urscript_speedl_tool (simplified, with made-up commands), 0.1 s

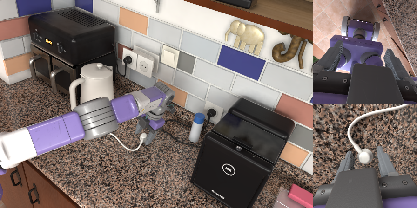R 37 719 774, -20 98 7, -68 -19 70, 52. L -576 374 640, 0 100 0, 99 0 14, 94. Camera 756, 7 58 81, 99 -12 0

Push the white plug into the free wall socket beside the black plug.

right: speedl(in_tool([0.000, 0.000, 0.000, 0.00, 0.00, 0.00]), a=5)
right: rq_move(118)
left: speedl(in_tool([0.000, 0.000, 0.000, 0.00, 0.00, 0.00]), a=5)
left: rq_move(0)
